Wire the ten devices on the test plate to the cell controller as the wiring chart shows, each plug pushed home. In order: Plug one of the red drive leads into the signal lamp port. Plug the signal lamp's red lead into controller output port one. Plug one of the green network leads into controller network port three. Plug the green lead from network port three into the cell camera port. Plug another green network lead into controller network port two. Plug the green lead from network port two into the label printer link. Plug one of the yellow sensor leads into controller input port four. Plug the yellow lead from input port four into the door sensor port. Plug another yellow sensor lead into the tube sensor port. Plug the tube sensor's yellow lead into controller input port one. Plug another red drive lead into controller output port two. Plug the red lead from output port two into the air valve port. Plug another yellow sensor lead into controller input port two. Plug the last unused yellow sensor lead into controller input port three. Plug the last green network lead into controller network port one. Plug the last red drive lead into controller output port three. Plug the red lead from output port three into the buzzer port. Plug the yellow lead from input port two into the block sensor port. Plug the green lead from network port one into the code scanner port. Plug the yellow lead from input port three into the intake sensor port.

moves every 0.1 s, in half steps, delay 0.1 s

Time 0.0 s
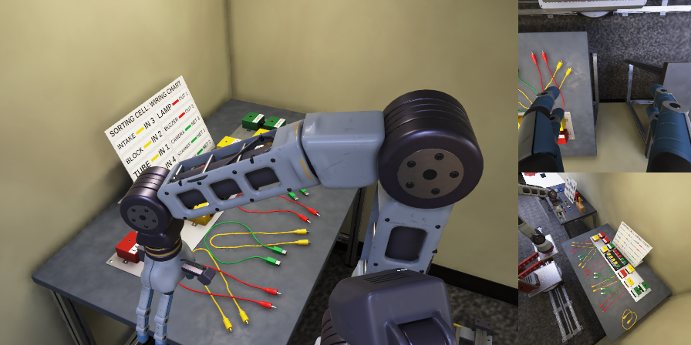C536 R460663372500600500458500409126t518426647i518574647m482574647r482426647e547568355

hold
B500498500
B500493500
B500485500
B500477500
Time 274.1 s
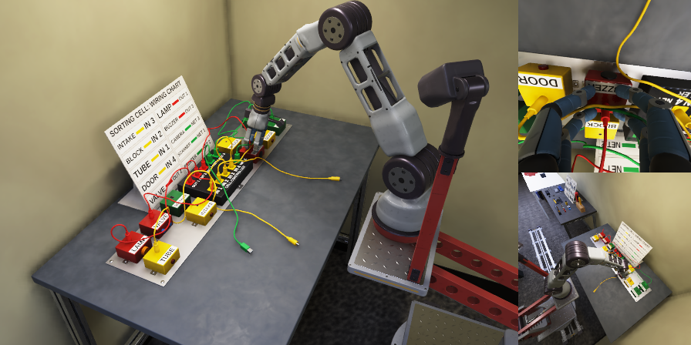C536 R491714586480598507470501404028t519480647i518524646m482520646r482480647e554591533

Ri500499500
Ri500498501m500501500
Rr500499500
Ri500497501
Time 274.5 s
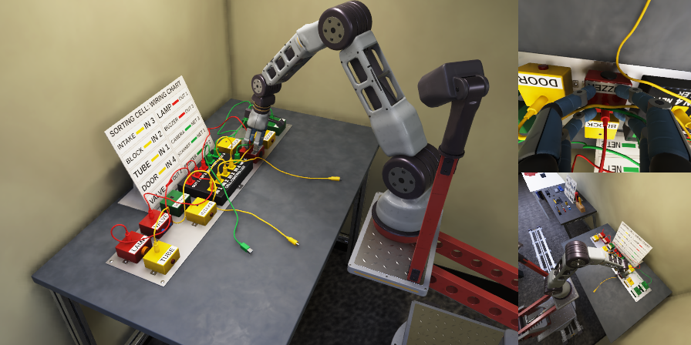C536 R491714586480598507470501404027t519480647i518523646m482521646r482479647e554591533

Ri500497500m500500501
Ri500496500
Rm500499500r500499501
R500498500i500497500
R500494500
R498486500i500499500
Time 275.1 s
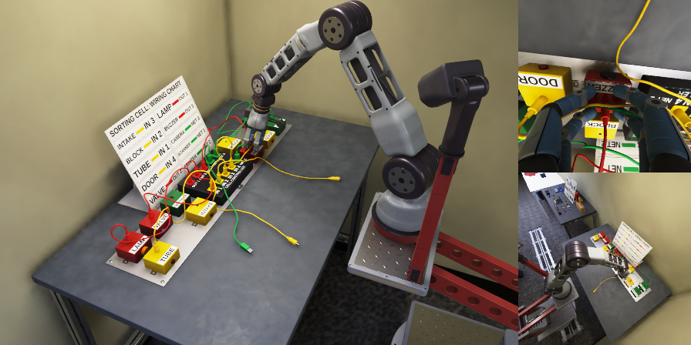C536 R491714586480598507470501404023t519480647i518519647m482520647r482479647e554590533

R498478500i500501500r500500501
R498478500r500501500
R500484500
R500490500r500501499
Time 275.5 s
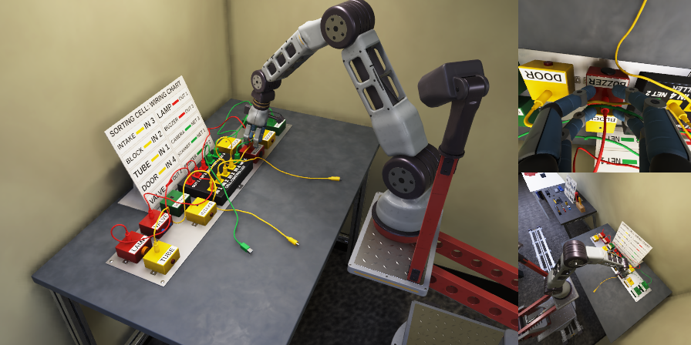C536 R490710586480598507470501404023t519480647i518519647m482520647r482479648e555589532

R500494500
hold
Rt500502500i500498500m500499500r500502500
Rt500505500i500494500m500495500r500505500
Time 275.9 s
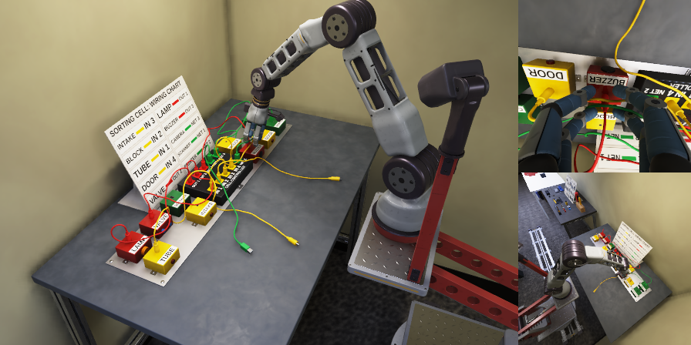C536 R490709586480598507470501404023t519480647i518520647m482520647r482480647e556588531

Rt500505500r500505500
Rt500505500i500494500m500495500r500505500
Rt500505500i500494500m500495500r500505500
Rt500505500i500494500m500495500r500505500
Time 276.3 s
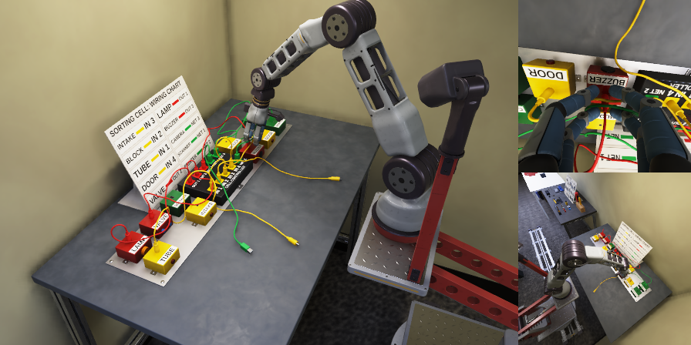C536 R490709586480598507470501404011t519486647i518513647m482515647r482486647e556588531

Rt500505500i500494500m500495500r500505500
Rt500505500i500494500m500495500r500506500
Rt500505500i500494500m500495500r500506500
Rt500505500i500494500m500499500r500501500
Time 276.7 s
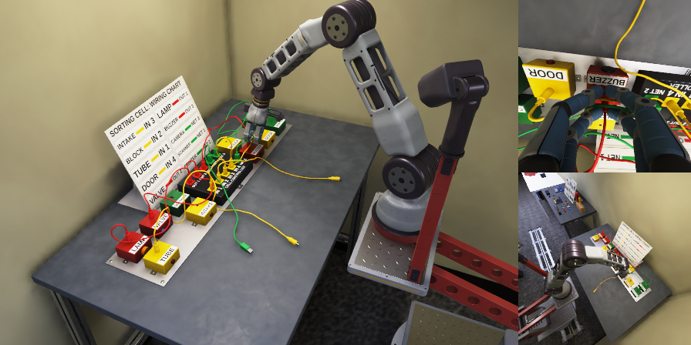C536 R490709586480598507470501404000t519492647i518507647m482510647r482490647e556588531

Rt500499500i500502499m500498499r500501499
Rt500497499i500504498m500500498r500499498
Rm500500499
Ri500503500m500500499
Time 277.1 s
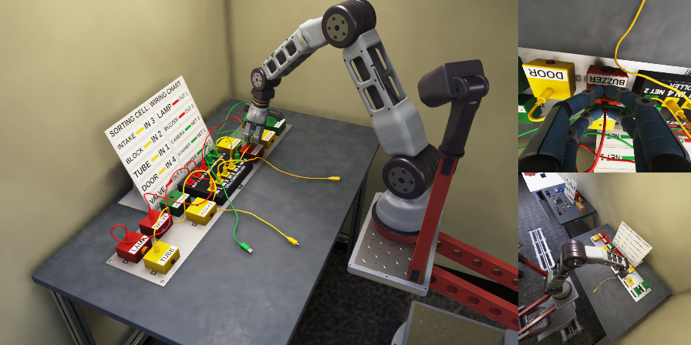C536 R490709586480598507470501404001t519491647i518508646m482510647r482490647e556588531

hold
R500502500
R500504500
R500506500
R500508500m500500501r500500501
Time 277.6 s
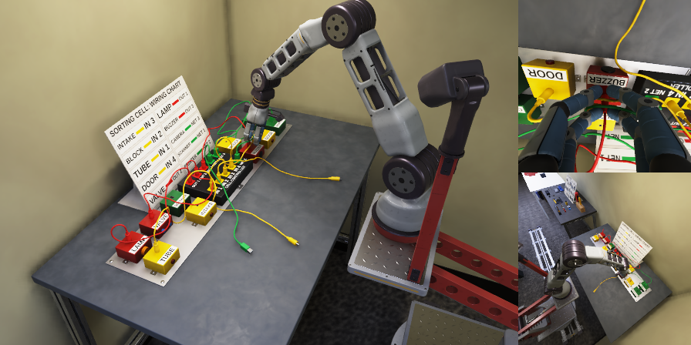C536 R490709586480598507470501404004t519490646i518511647m482511646r482489646e556589531

R500510500m500499501
R502512500r500501501
R502516500
R502520498
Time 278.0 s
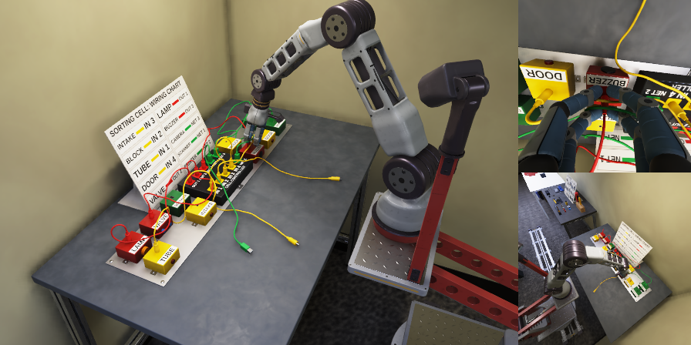C536 R490710586480598508471501404004t519490646i518511647m482510646r482489647e555589531

R502520498
R502524498m500500501
R504524498
R504526498
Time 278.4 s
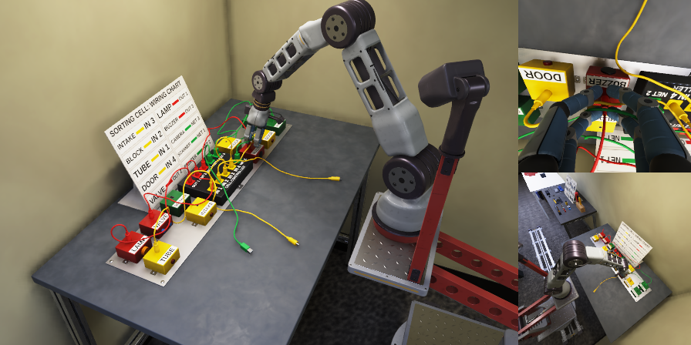C536 R490711586479597508471502404004t519490646i518511647m482510646r482489646e555589532

hold
hold
R502512498m500500502
R500502500t500501500i500497499m500501501r500500501
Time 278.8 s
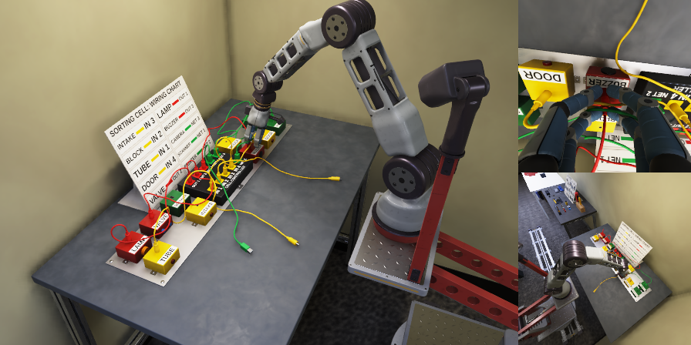C536 R490711586478597508470502404004t519490646i518511647m482510646r482489646e555589532

R500502500t500505500i500494499
Ri500494500
Rt500505500m500501500
Rt500497500i500503500m500499500r500501500
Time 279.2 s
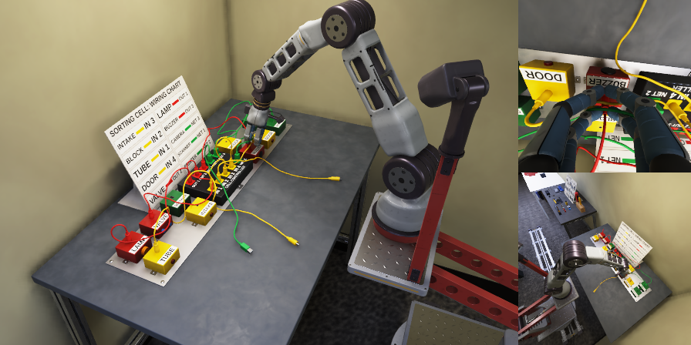C536 R490710586480598508470501404000t519493647i518507647m482511647r482489647e555589532

Rt500493499i500507499m500503500r500497499
Rt500490499i500510499m500507500r500492499
Rt500490500i500511500m500511500r500488499
R500502500m500511500r500488500
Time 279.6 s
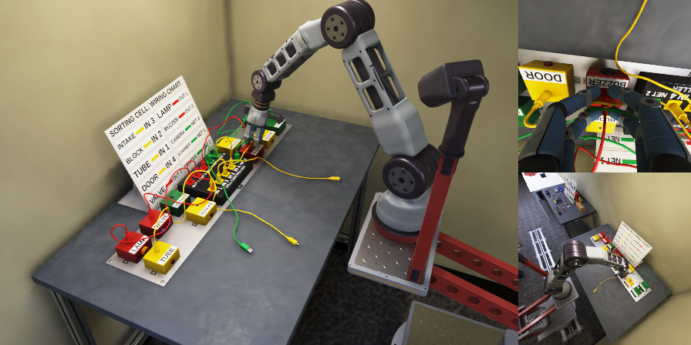C536 R490711586480598507470501404012t519486646i518514646m482514646r482486646e555589532

Rm500505500r500495500
Rm500501500r500500501
Rm500498500
hold
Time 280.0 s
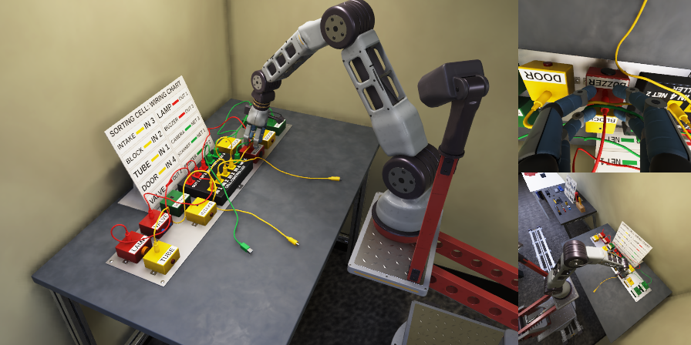C536 R490711586480598507470501404023t519481647i518520647m482521646r482479646e555589532

Rr500501500
hold
R500498500
R500490500
R500480500
R500460500
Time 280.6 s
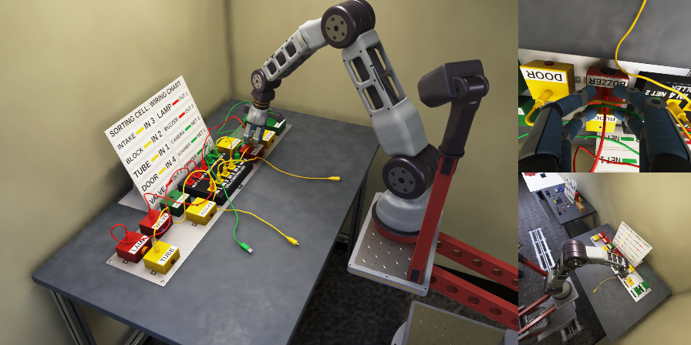C536 R490709586480598507470501404023t519481647i518520647m482520646r482480647e555589531

R502442498
R512434495498500494500
R525436488497498486500
R548448475496496476500
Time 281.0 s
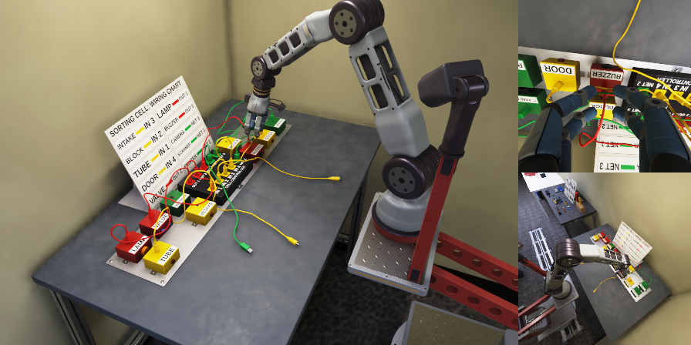C536 R492697585483598507471501404023t519481647i518520647m482520646r482480647e560585527

R566464464494494466500t500501500i500498500m500499500r500502500
R581478457493492455500t500502499i500496499m500498499r500503499
R591488452491492449500t500507498i500490497m500491497r500509497
R593498450491492447500t500501500i500499500m500501500r500501500
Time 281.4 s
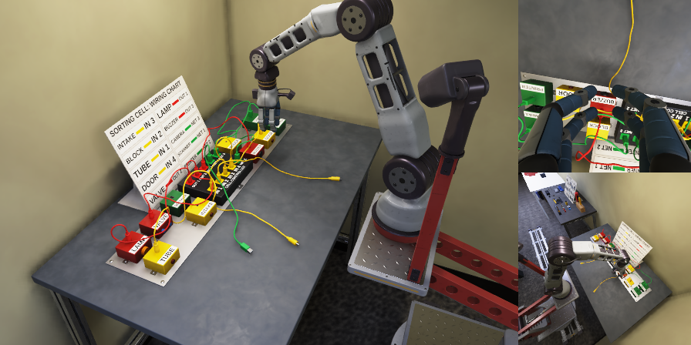C536 R509690577510599502476505403019t519482646i518517646m482518646r482482646e563581522

R591508452492490445500t500503499i500495498m500495499r500505499
R587520452490490445500t500497501i500504502m500503502r500497502
R585532451489492447500i500503501
R585542453491492447500
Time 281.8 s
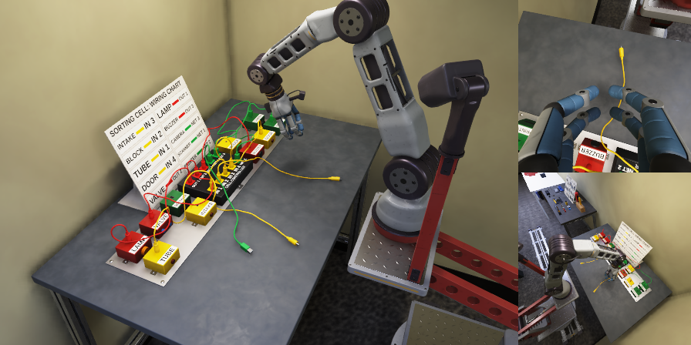C536 R529692566547588498485506401014t519484646i518515646m482516646r482485646e561581520

R585548453492490445500
R585550451490490445500
R581550453491492449500
R571552461493492455500
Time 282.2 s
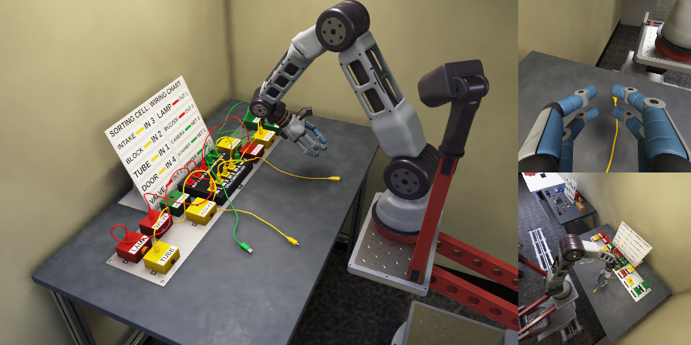C536 R549701556578563497494503400018t519483646i518517647m482517646r482483647e551588523

R556556468494494464500
R535554478495496478500
R519546487497498488500
R508534495
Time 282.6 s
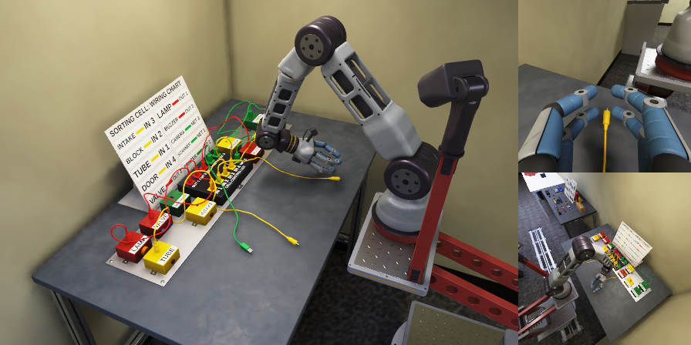C536 R560712550590544498498500400018t519483646i518517647m482517646r482483647e538599529

R502522498
hold
hold
R500500500
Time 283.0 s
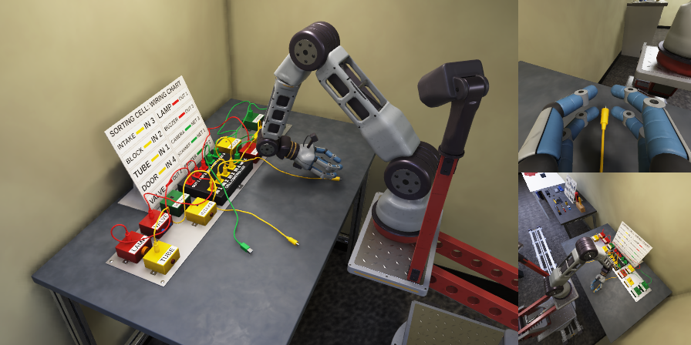C536 R560716550591542498498500400018t519483646i518517647m482517646r482483647e535603531

hold
R500502502500502500500
R498506502500506500500
R496512502500510500500
R496518504500512500500
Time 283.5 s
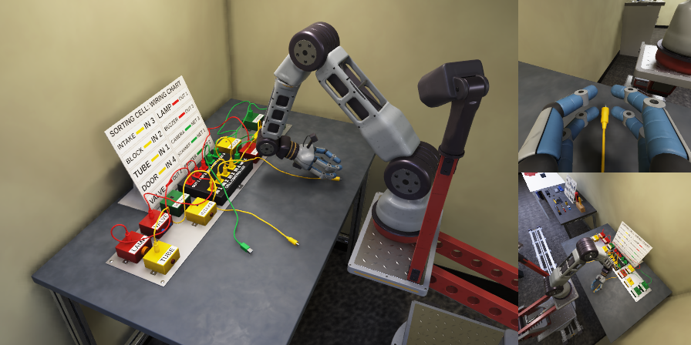C536 R560717550590542496495500400018t519483646i518517647m482517646r482483647e535604531

R498522504500512500500
R500524500
R500522500500502500500
R500518500
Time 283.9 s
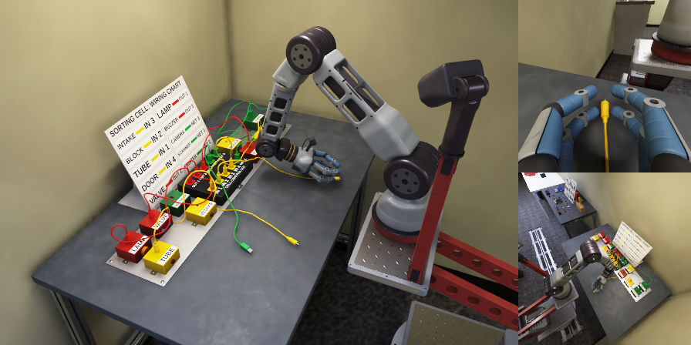C536 R560722550590542490488500401018t519483646i518517647m482517646r482483647e533608535

R500512500
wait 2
Rt500501500i500498500m500499500r500502500
Rt500504500i500495500m500495500r500505500
hold
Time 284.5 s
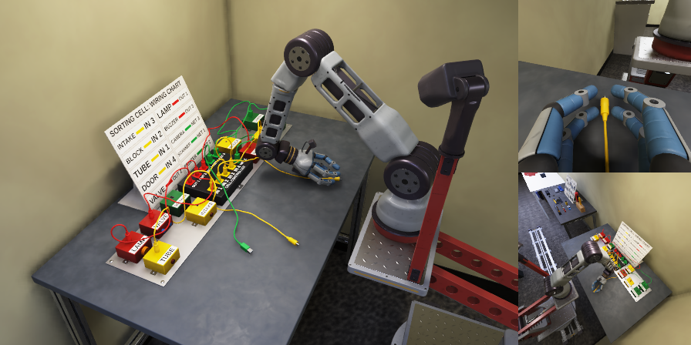C536 R559724550590542490488500401017t519483646i518516647m482517647r482483647e532610536

R500504500t500504500i500495500m500495500r500506500
Rt500504500i500495500m500495500r500507499
Rt500504500i500495500m500495500
Rt500504500i500495500m500499500r500503499
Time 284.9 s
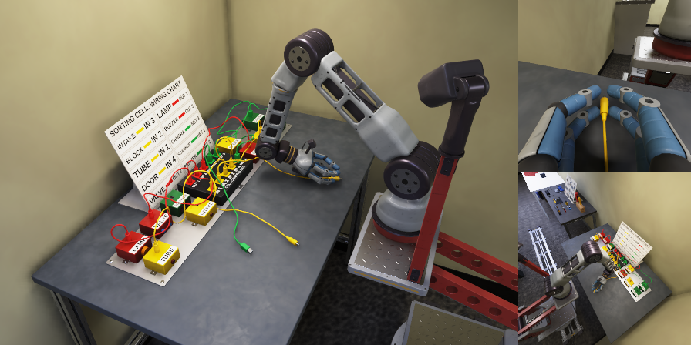C536 R559724550590542490488501401006t519488646i518511647m482513647r482485648e532610536

Rt500504500i500495500
Rt500504500i500496500
Rt500504500i500497500
Rt500502499i500496498m500494498r500507498
Rt500500499i500498498m500495498
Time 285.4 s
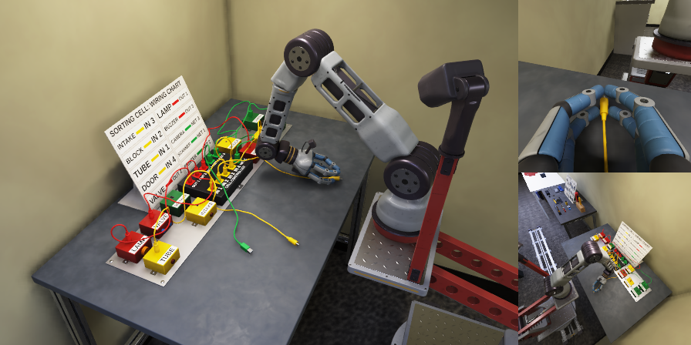C536 R559724550590542490488500401000t519493647i518507647m482512647r482484647e532610536

Rt500498499i500501499m500497499r500506499
Rt500497500i500504500m500499500r500505499
hold
R500498498m500498500r500506499
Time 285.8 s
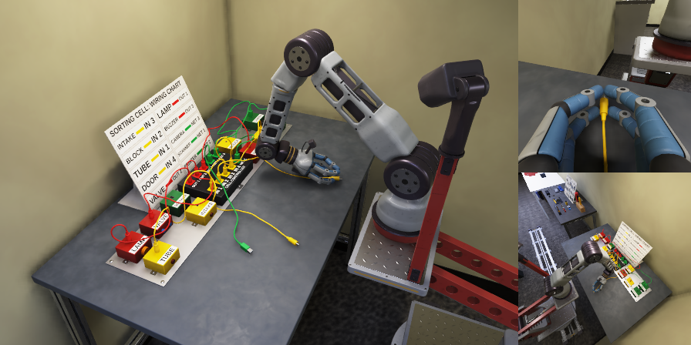C536 R559724550590542490488501401000t519491646i518507646m482512647r482485648e532610536

R500490498r500507498
R502474500i500501500m500497499r500508498
R502462500m500496498
R500460500m500495498r500508498
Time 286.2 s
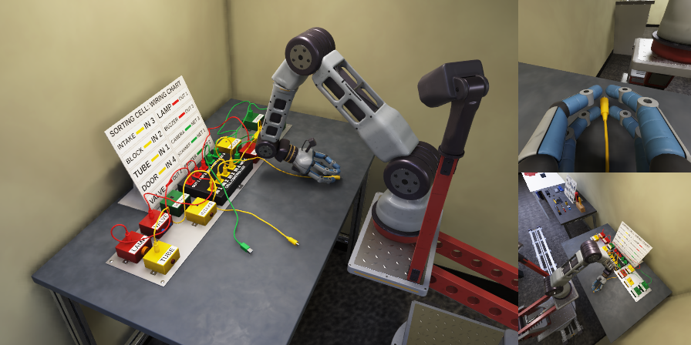C536 R559721550590542490488500401004t519490646i518510647m482513648r482487647e533608535

R498466500m500494498
R500482502m500493498r500508497
R500494500m500492497r500508497
hold
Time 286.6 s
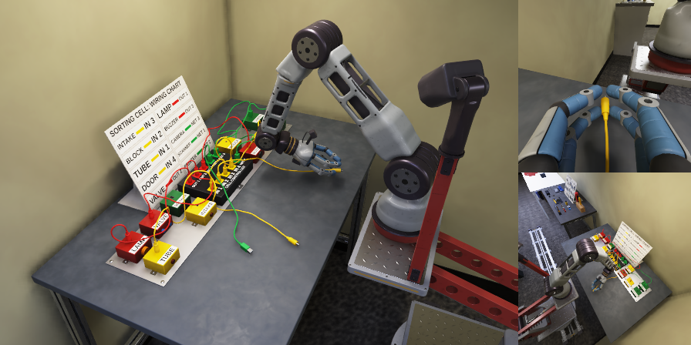C536 R559714550590543490489500401004t519490646i518510647m482514648r482488648e537603533

R500500500m500491497r500509497
Rm500490497
Rr500509496
R498498500m500489496r500510496
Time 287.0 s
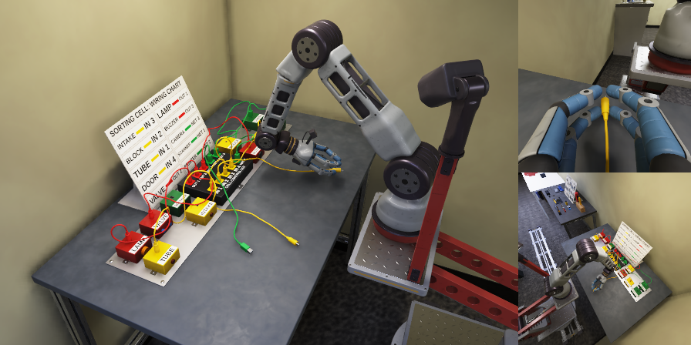C536 R559714550590542490488500401004t519490646i518510647m482514648r482488648e537603533

R492492503502500504500m500489496
R483484509501502510500m500488495
R469472518503502520500r500511495
R454458527506502528500m500487495
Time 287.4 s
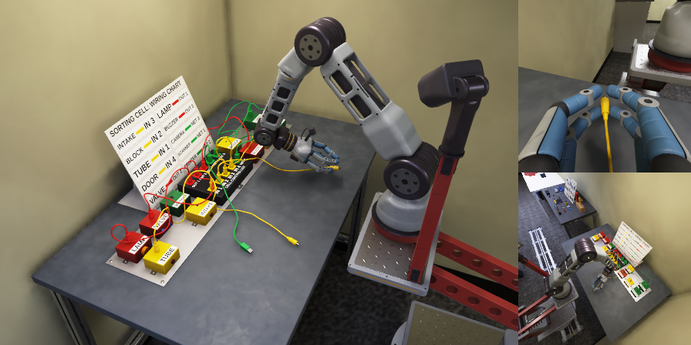C536 R557712552587547489488500401004t519490646i518510647m482513648r482488647e538601532

R440446532508504537500m500487495
R431440538507504541500m500486495
R429436539509506543500m500486494r500512495
R427438539509506545500m500485494
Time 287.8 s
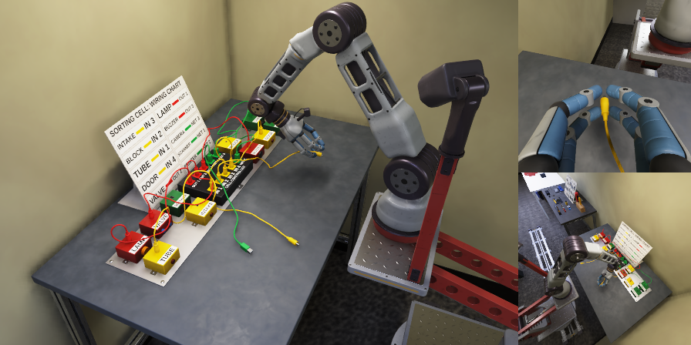C536 R543700559571570491485502401004t519490646i518510647m482513647r482487647e549590526

R425442541509504545500r500513494
R425450541509504543500
R423462543509504545500m500485494r500514494
R417476545509504545500m500484493
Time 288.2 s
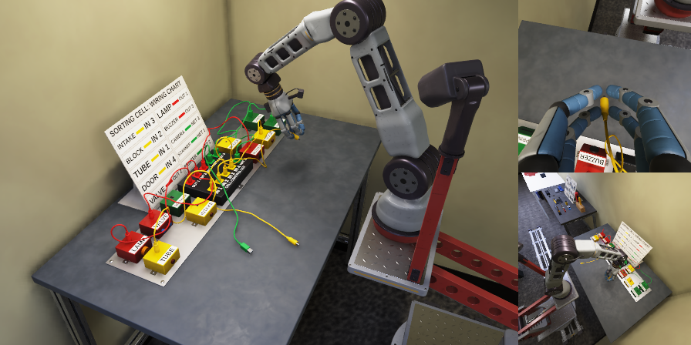C536 R525689568543590494480503402004t519490646i518510647m482512647r482487647e559583522

R413490546509504545500r500515494
R411502548509504545500
R409506548509506545500m500483493
R407510548509506545500r500516494
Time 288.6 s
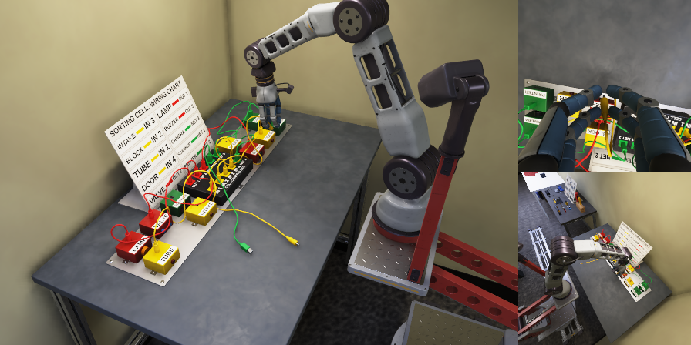C536 R505687579511599500476502403004t519490646i518510647m482512647r482487647e561582523

R407510548509504545500r500516493
R407512548509504545500m500483492r500517493
R411514546509504545500
R417520543507504541500m500482492r500518492
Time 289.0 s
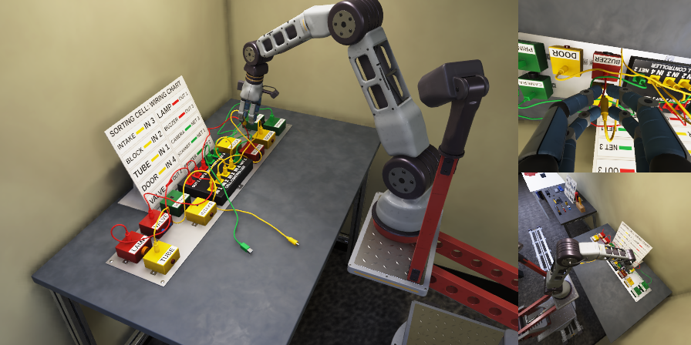C536 R484689589479598506472500404004t519490646i518510647m482512647r482487647e559585527

R432532534506504532500
R450542525506502524500r500519492
R473548512503502514500m500482492
R490552503502500506500r500520492
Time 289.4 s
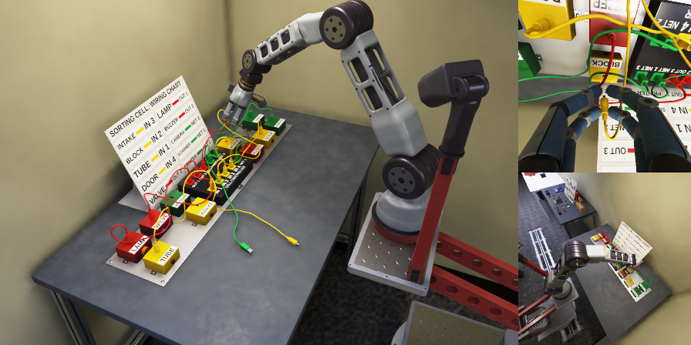C536 R470695596459591511470498405004t519490646i518510647m482512647r482487647e555590533

R498540500m500481491r500520491
R500524500500500502500
R502510500r500521491
hold
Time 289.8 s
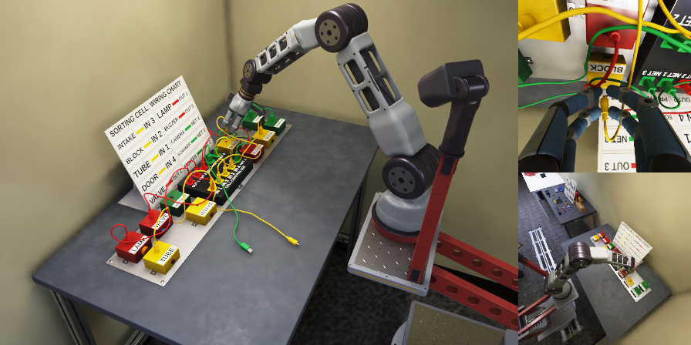C536 R469702597457590511470498405004t519490646i518510647m482512647r482487647e552593535

R500502498m500480491r500521490
Rr500522490
hold
hold
R494514496m500479490r500523489
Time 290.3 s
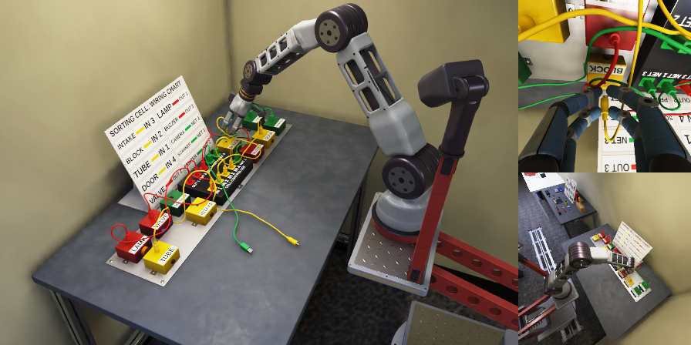C536 R469703597457590511470498405004t519490646i518510647m482512647r482488647e552593535

R489528491
R490532493
R498526498502500500500m500478490r500524489
R504522502
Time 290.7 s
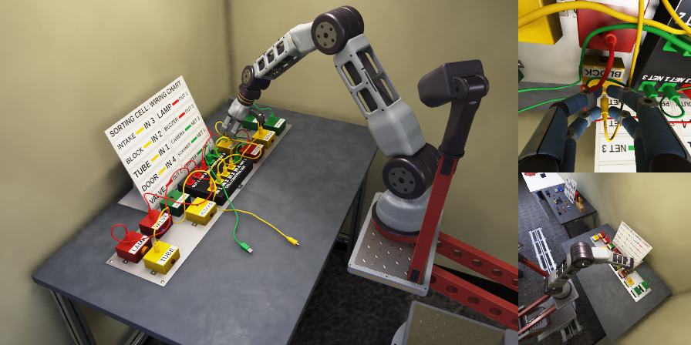C536 R468707595457590511470498405004t519490646i518510647m482512647r482488647e550595536

R508518505r500524488
R513510509m500477489r500524488
R517504511
R515500511r500525488
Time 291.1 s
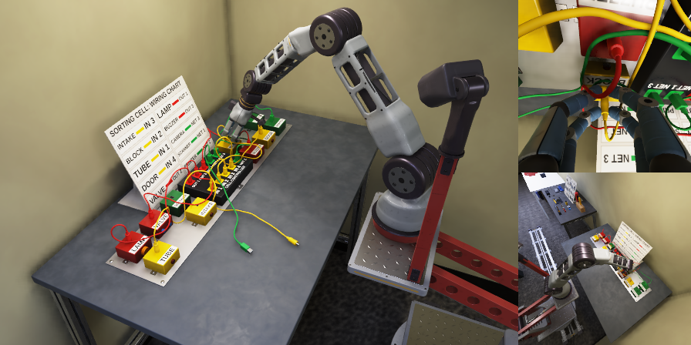C536 R469711596457590512470499405004t519490646i518510647m482512647r482488647e549596538

Rr500525487
R494498496m500476488
R485498489
R487502491
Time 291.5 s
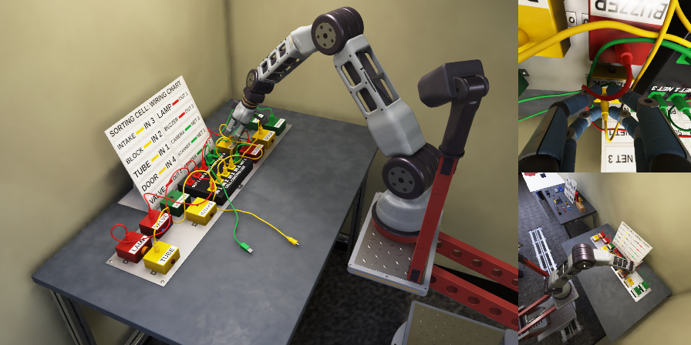C536 R471711597457590512470499405004t519490646i518510647m482512647r482488647e550596538

R494508498r500526487
R500510500m500475488
R502510500r500526486
Rm500475487
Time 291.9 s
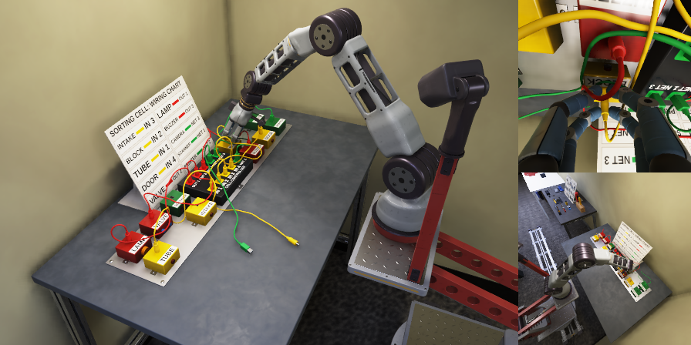C536 R469712596457590512470499405004t519490646i518510647m482512647r482488647e549597538

R500508500m500474487
Rr500526486
Rr500527486
R500506500498500496500
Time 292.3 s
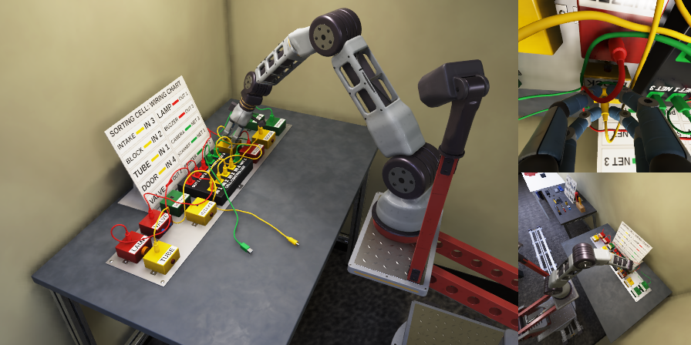C536 R469712596457589512470499404004t519490646i518510647m482512647r482488647e549597538

R498504500495500488500m500473486
R498504500493500480500
R498502500492500471500
R500504500490500467500
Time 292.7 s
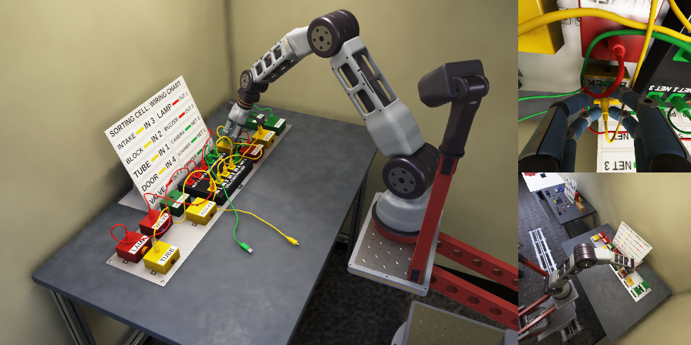C536 R469712596464593510470498405004t519490646i518510647m482512647r482488647e547598538

R500510500493500478500m500472486r500528486
R502516500497500488500m500472485
R504520500r500528485
R504524498
